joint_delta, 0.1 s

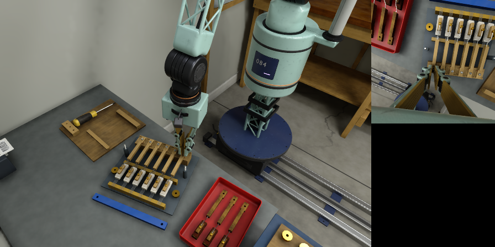R joints -4 49 107 -1 23 -14, 780 47 74, 1 0 -100, 32 -95 1, 7. Torso joints 148. Base. Camera 1207 422 785, -53 -46 -72, -66 75 1

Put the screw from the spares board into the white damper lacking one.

R499501501500499501512 B500500500
